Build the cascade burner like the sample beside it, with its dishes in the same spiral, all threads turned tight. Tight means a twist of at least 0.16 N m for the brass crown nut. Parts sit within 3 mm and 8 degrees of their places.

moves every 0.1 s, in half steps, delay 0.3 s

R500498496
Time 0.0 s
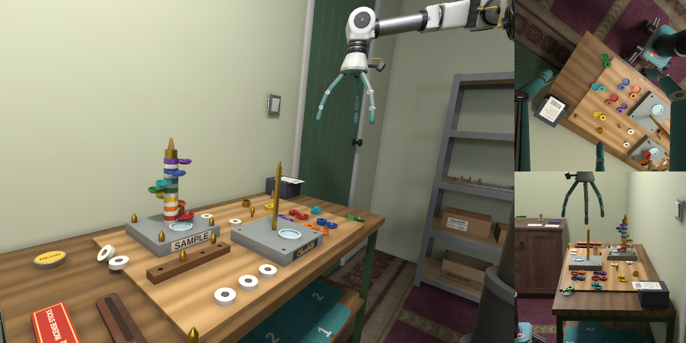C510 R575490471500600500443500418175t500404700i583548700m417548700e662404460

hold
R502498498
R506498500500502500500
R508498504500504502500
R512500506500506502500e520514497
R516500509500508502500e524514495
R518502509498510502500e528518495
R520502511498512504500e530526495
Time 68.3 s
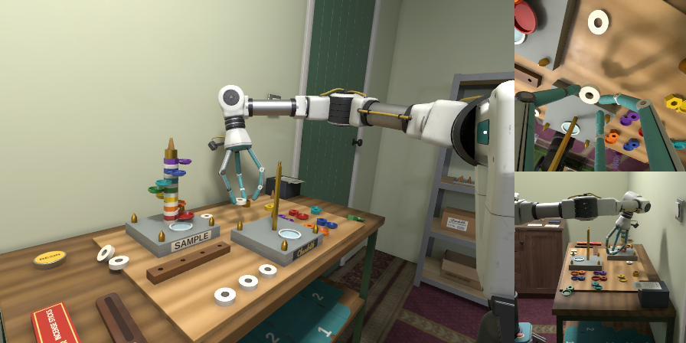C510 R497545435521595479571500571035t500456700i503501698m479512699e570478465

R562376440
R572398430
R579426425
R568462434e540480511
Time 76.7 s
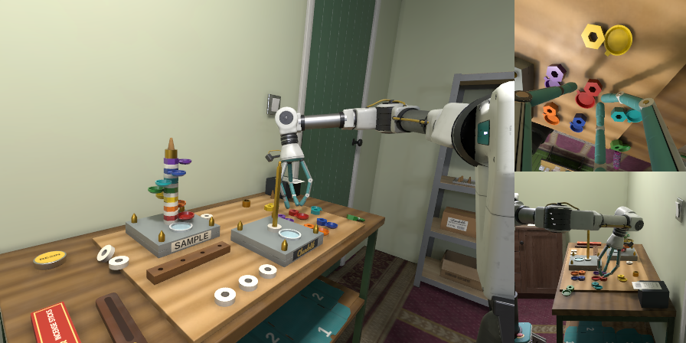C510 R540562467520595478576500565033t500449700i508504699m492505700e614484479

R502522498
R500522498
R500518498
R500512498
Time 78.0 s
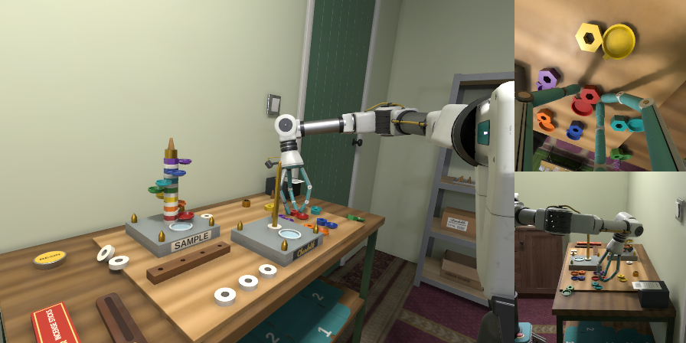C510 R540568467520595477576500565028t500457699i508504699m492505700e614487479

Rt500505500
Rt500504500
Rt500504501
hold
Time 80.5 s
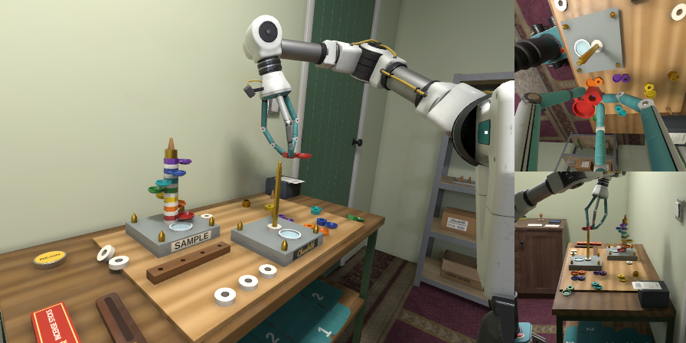C510 R519513423529595507478500598022t500466700i507505700m492505700e579444456

hold
hold
R502500498
hold
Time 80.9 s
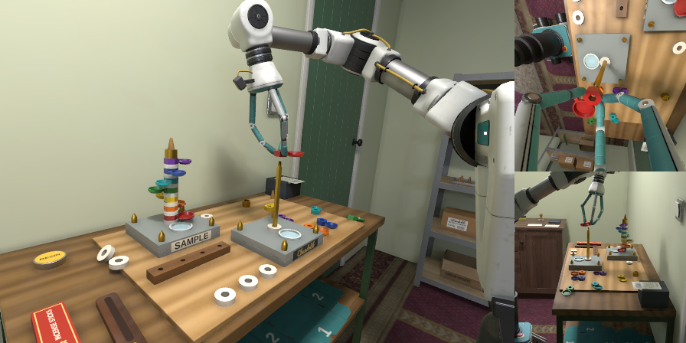C510 R514512415528596509469500595022t500466700i507505700m492505700e572443451

hold
hold
R500506496502496500500
R498516496502492500500
R498526494
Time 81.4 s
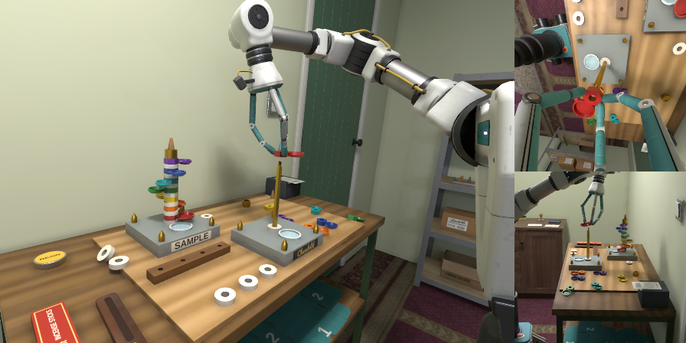C510 R514513415528596509469501595022t500466700i507505700m492505700e572443451

R498530496
R500534496
R500536496
R502544496
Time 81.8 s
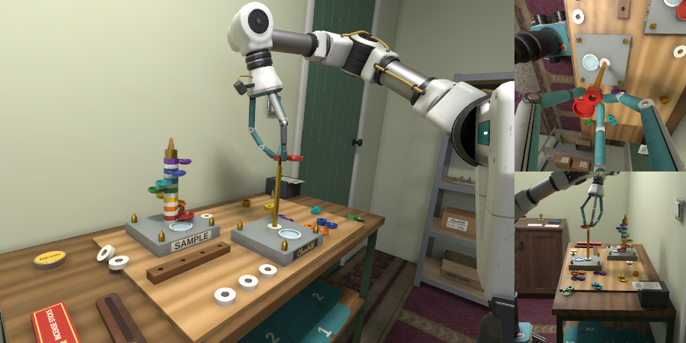C510 R514517414528595510466500594022t500466700i507505700m492505700e571445451

R500556498
R500576498e490532514
R500594498e485542516
R500606498e482546513
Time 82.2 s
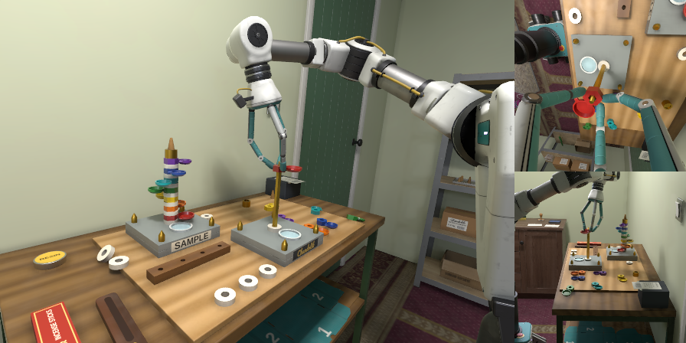C510 R514524414528595510466500594023t500466700i507505700m492505700e570448453

R500610496e479554515
R500604498e483550515
R502594496e482544511
R502572496
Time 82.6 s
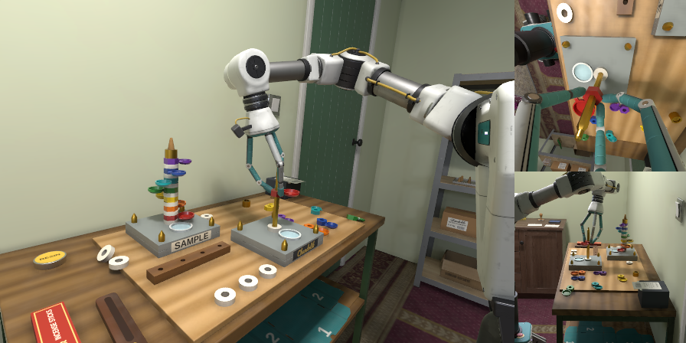C510 R514543415528595510466500594023t500466700i507505700m492505700e567456455

R500548498
R500522498
hold
hold
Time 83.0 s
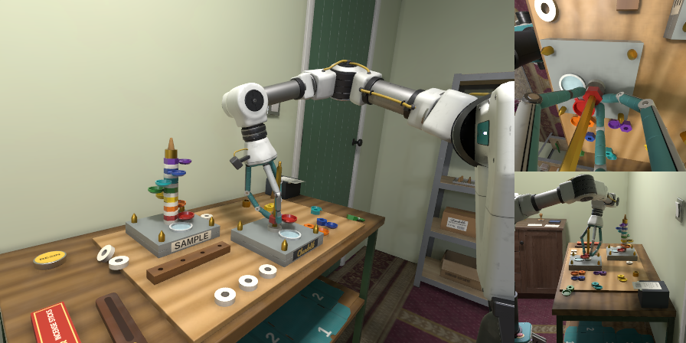C510 R514557414528595510466500594022t500466700i507505700m492505700e564462456

hold
Rt500501499i500499499m501499500
R500496496t500501500i500500499m501500500
Rt500499500i501500500m499500500
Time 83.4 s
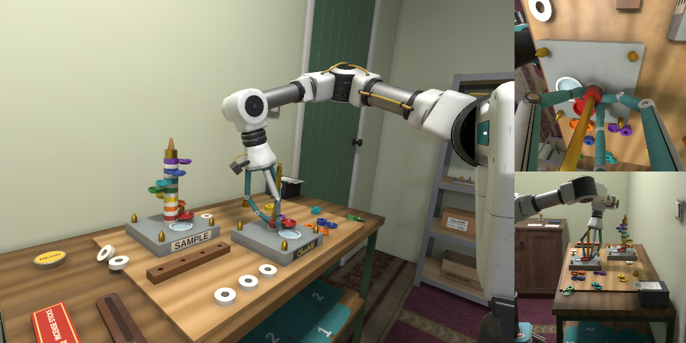C510 R514558414528596510466500594022t500466700i507505700m492505700e564463456

R500492496i501500501m498501500
R500478498t500498500i502501501m497501500
R500456498t500498500i503501500m497501500
R500418498t500495500i506503500m494503500
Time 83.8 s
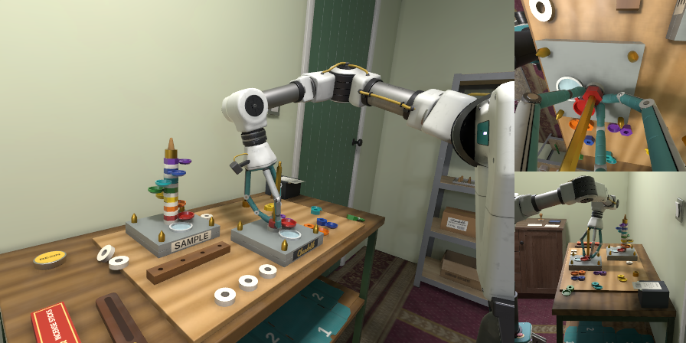C510 R514558414528596510466500594025t500464700i508506700m491506700e564463456

R502382496t500491500i515508499m485508500e524450493
R500358496t500487500i522512499m479512500e527436485
R502348496t500492500i519510499e527434481
R500354498t500498499e525442481
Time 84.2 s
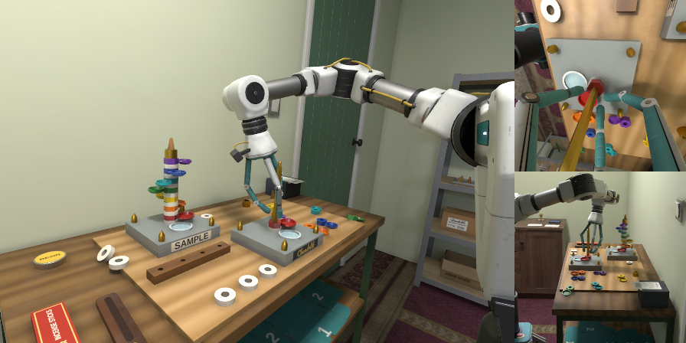C510 R514545415528596510466500594039t500459700i515510701m484509700e566457456

R500370496t500503500e521450481
R499410484500502500500t500504500
R495450466500508500500t500504500
R488494430500520504500t500504500
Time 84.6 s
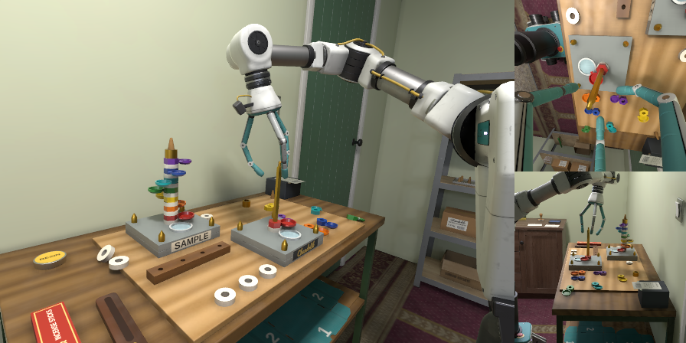C510 R514520415527596510466500594070t500452700i533519700m467519700e571446452

R482522397498532508500t500505500
R476540371498544512500t500505500e457500467
R475550361498554514500t500504500e457494461
R473556361499562516500
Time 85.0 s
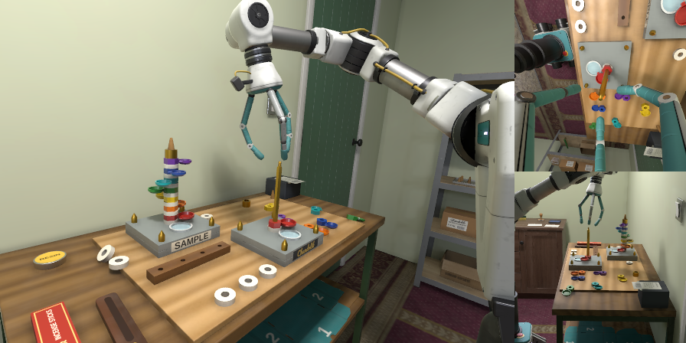C510 R512515404526596507476500597067t500457700i534520700m467519700e568443448

R473564363501566518500
R468574373501568520500
R464588385503570520500e452498442
R457606410505568518500e448506440
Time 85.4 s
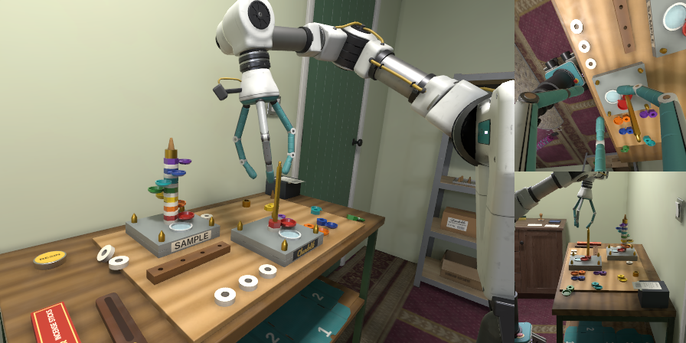C510 R507525380518598499511499599064t500461700i534520700m467519700e560442439

R452620432505564516500e444516438
R452624440506556514500e438526432
R454616440506548512500
R466586441506534510500
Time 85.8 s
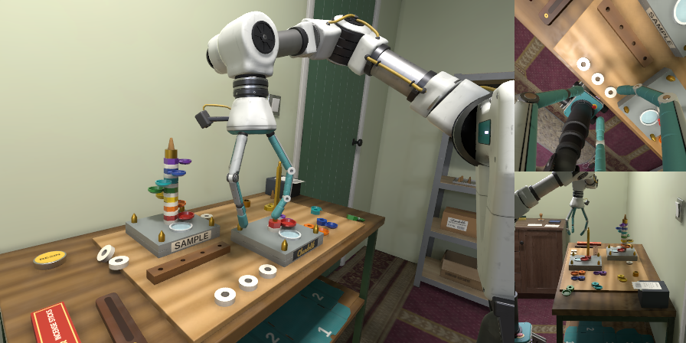C510 R499543362507600497550499587064t500461700i534520700m467519700e550442427

R478558451504522506500
R489528472
R496510488500504502500
R500500496
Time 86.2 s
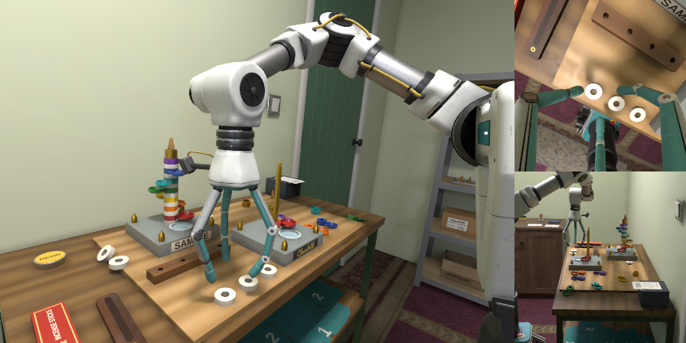C510 R492561353501600500569499572064t500461700i534520700m467519700e541447415

hold
hold
R502506498t500506500i496497500m505497500
R502514500
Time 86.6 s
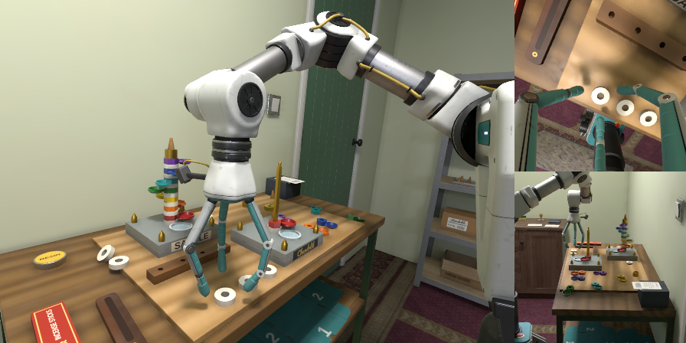C510 R491562351500600500570500571064t500461700i534520700m467519700e540447414

R502522500t500506500i496497500
R502524500t500505500i495498500m504498500
R502524498t500502499i498499499m502499499
R502522498t500506498i492496498m508495498
R500514498t500501500i498499500m501499500
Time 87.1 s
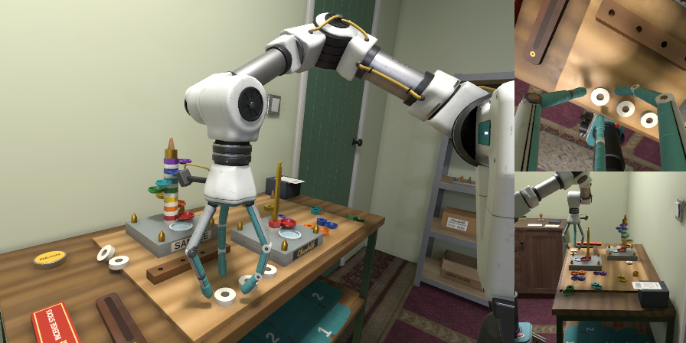C510 R491565351500600500570500571053t500468700i530517700m472516700e539449414

hold
hold
hold
hold
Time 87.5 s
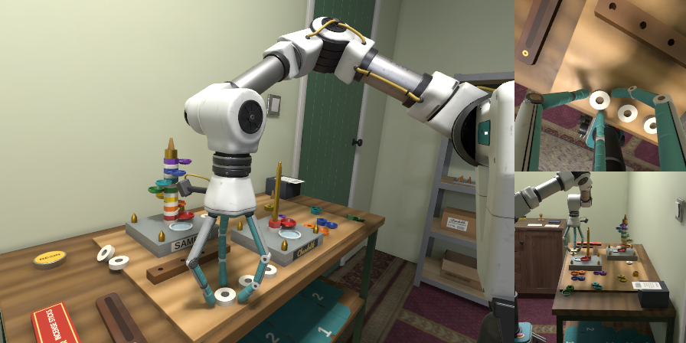C510 R491568351500600500570500571043t500472699i524514699m477513699e538450413

hold
R502500498
hold
hold
R500500498
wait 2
Rt500506500i495497500m505497500
Rt500512500i490494500m510494500
Rt500512500i490494500m510494500
Rt500504499i496497499m505497499
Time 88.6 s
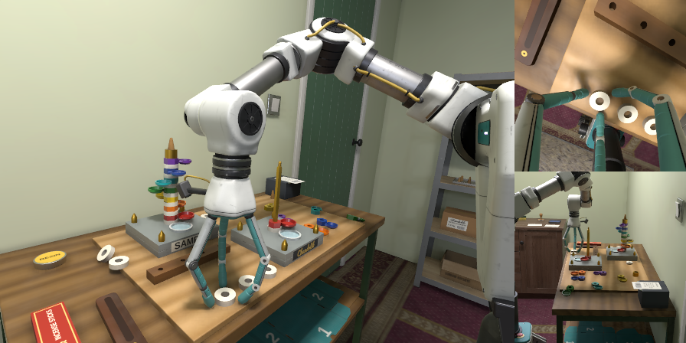C510 R491569352500600500570500571044t500472700i525514699m475514700e538451413

Rt500506497i491495496m510494496
Rt500510496i486492495m515491494
R502490498500502500500m514492495
R502472498500504500500i487494496
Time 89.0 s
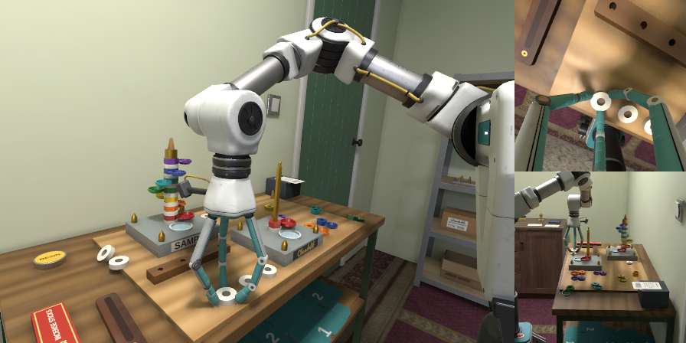C510 R491568351500600500570500571030t500479699i519511699m481511700e538451413

R506442510500514500500
R515410533500528500500m513492495
R524386557500546500500e571424540
R535378577500562500500
